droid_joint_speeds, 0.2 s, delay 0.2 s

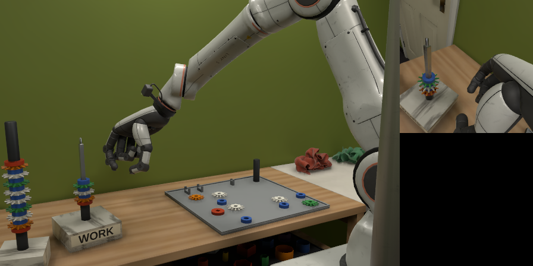R joints -20 20 101 34 35 -43, 624 334 151, -17 29 -94, 89 47 -1, 30, tips 23 30 157, 23 103 159, 9 61 105, -14 58 91, -31 57 81. Torso joints 460. Base. Camera -384 588 448, 89 -42 -19, -43 -90 -1

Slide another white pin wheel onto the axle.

[0.40, -0.17, 0.33, 0.20, 0.05, -0.49, 0.78, 0.000, 0.000, 0.000, 0.000, 0.000, 0.000, 0.000, 0.000, 0.000, 0.000, 0.000, 0.005, -0.003, -0.005, 0.003, 0.000, 0.000, 0.000, 0.00]
